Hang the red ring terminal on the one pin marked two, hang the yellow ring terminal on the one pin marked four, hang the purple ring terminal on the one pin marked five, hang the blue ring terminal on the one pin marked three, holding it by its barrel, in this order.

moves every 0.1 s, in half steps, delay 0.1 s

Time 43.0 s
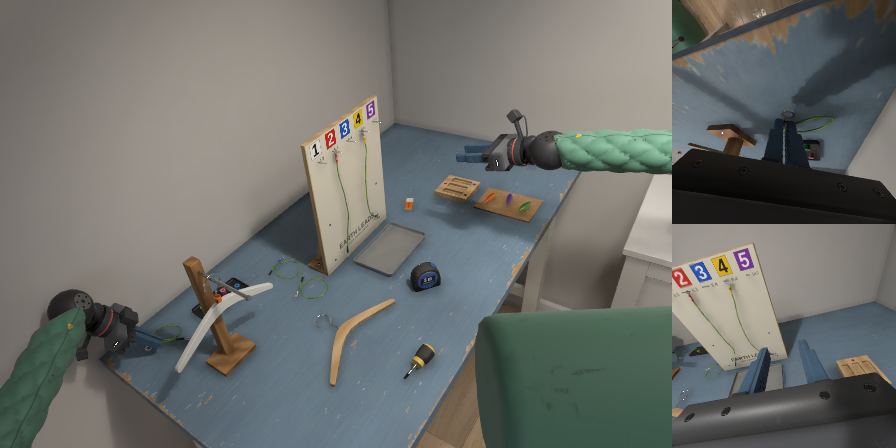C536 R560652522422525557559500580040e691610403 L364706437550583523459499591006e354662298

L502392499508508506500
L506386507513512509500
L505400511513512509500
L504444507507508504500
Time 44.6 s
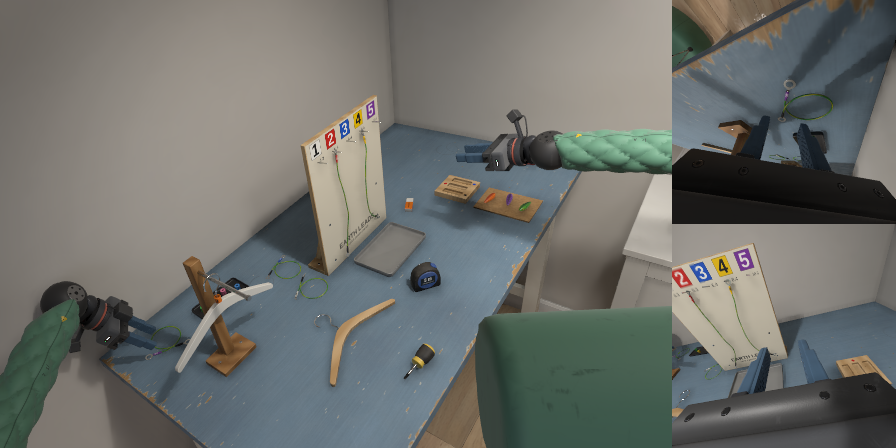C536 R560652522422525557559500580040e691610403 L363707436551583520467498594040e354662299

L498518494498500501500
hold
hold
hold
hold
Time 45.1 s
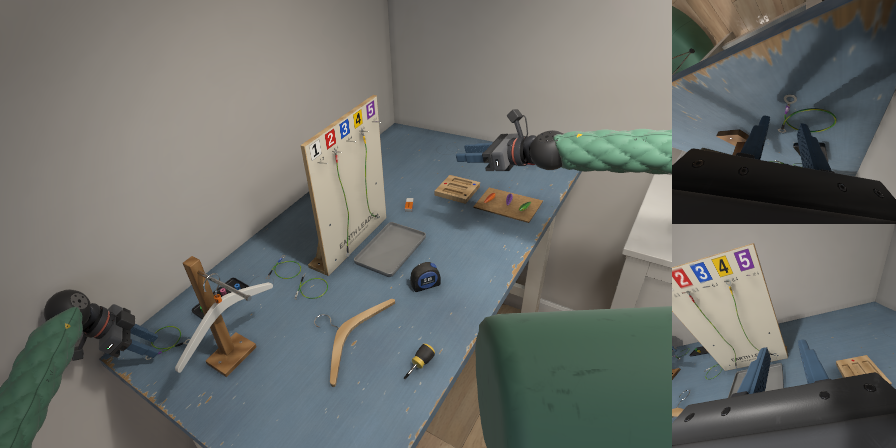C536 R560652522422525557559500580040e691610403 L363711435552584518467500594040e355664299

L497512497500498500474
L493526496500496500500
L495528495
L498518499
L506508500
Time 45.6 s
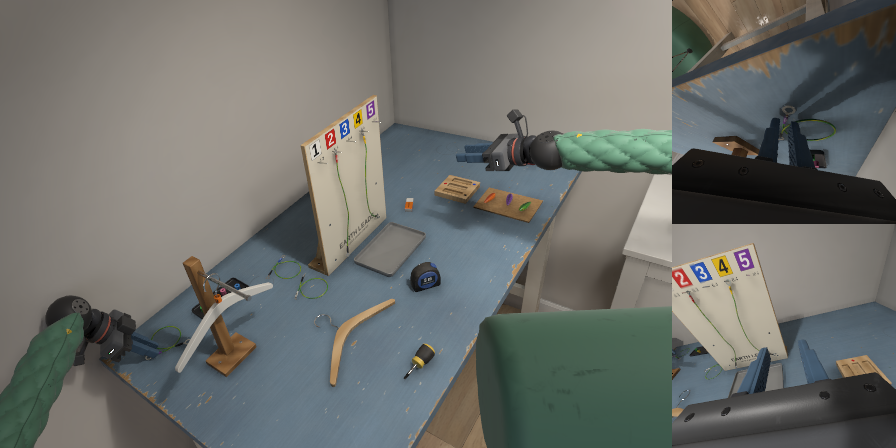C536 R560652522422525557559500580040e691610403 L362716435552584519465500594014e355665299

L511504501
L511500501
hold
hold
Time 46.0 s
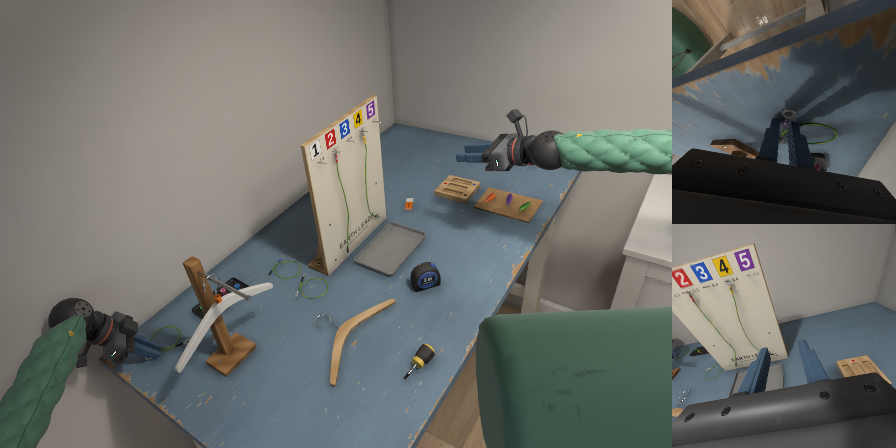C536 R560652522422525557559500580040e691610403 L363717435551584519465500594014e355666299

hold
L504500499501500498486
hold
L502500499
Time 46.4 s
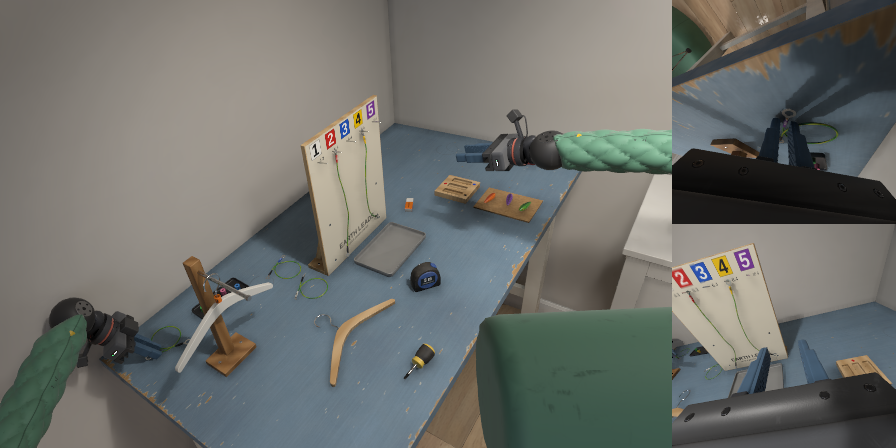C536 R560652522422525557559500580040e691610403 L363717435552583519465500594005e355666299

hold
hold
hold
L501482498
L499462498
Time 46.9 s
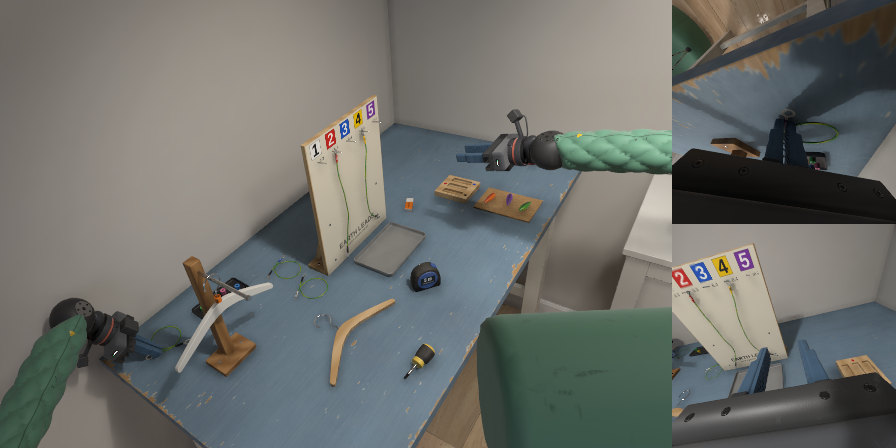C536 R560652522422525557559500580040e691610403 L363717435552583519465500594004e355666299

L499438498501500502500
L499422498
L501402498505504503500
L502388499508508506500
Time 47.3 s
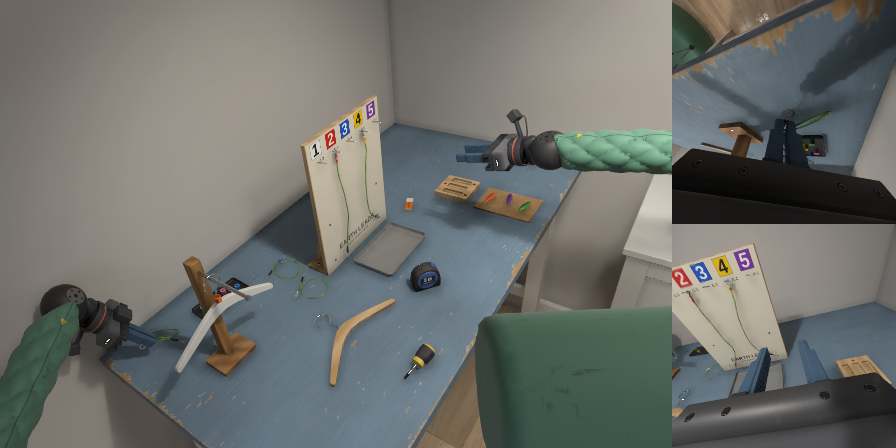C536 R560652522422525557559500580040e691610403 L363701435551583520466498594004e354661298

L504382507513512509500
L508386514515516511500
L512390524518518514500
L516392529523520517500
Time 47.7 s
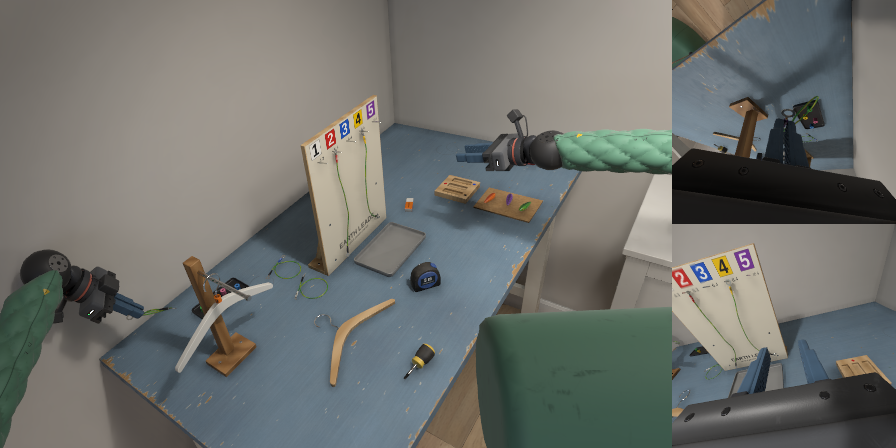C536 R560652522422525557559500580040e691610403 L364681437548585523475488596004e353655299

L519394532526520520500e506464538
L519392534526520522500
L522392536526520522500
L525390539528520522500
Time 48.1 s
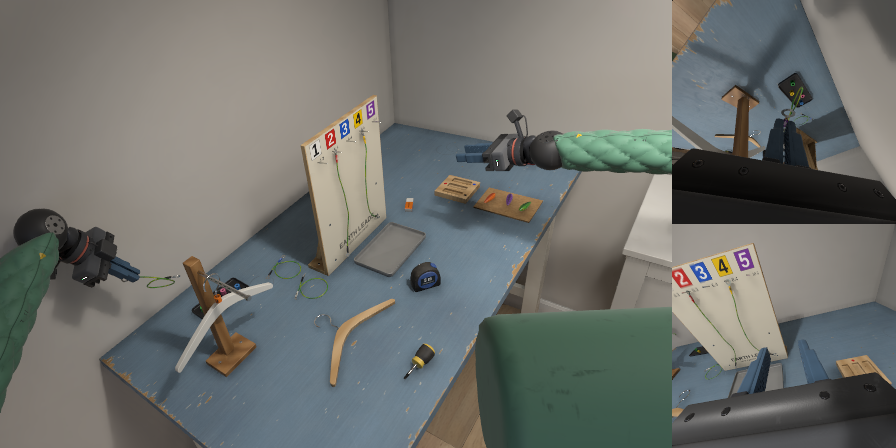C536 R560652522422525557559500580040e691610403 L368659445539586532492469595004e354647304

L531392541527518524500
L540394541527516524500
L555404537525514525500
L569414534524512523500
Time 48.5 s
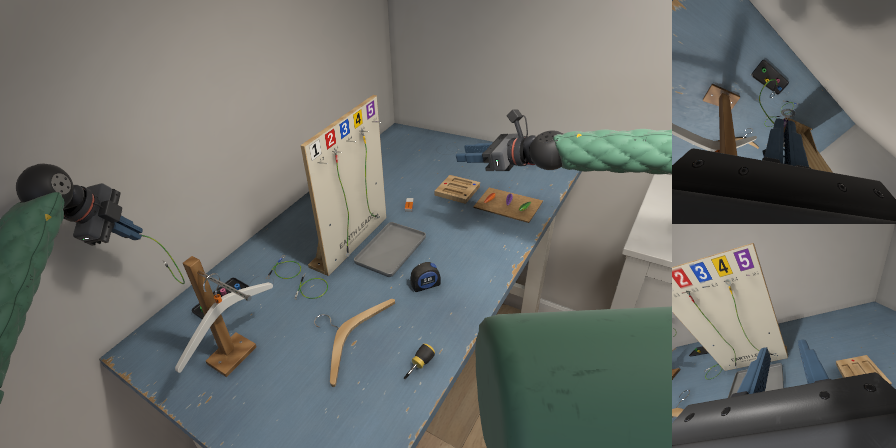C536 R560652522422525557559500580040e691610403 L375638453530585544510452587004e355640311

L582426528524510523500
L591436526523508523500
L598448520521508524500
L606456518521508524500e516482537
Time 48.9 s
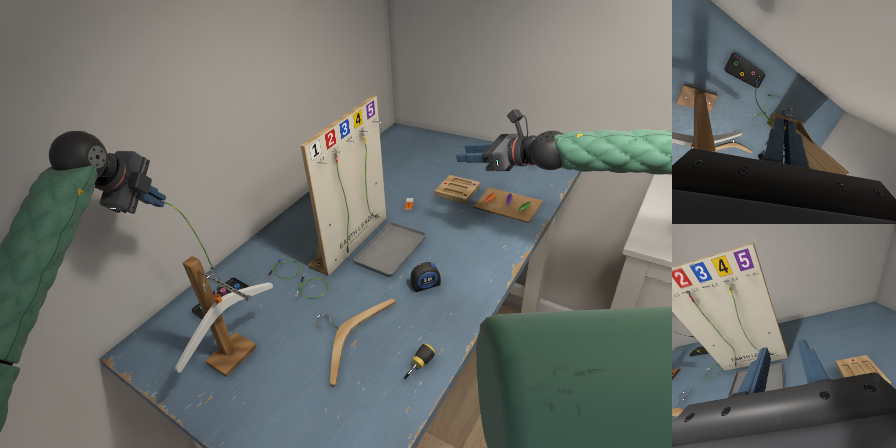C536 R560652522422525557559500580040e691610403 L395622460518580557527441576004e358634318

L609468513520506522500
L610474511518504522500
L612482508516504523500
L612486508517502525500
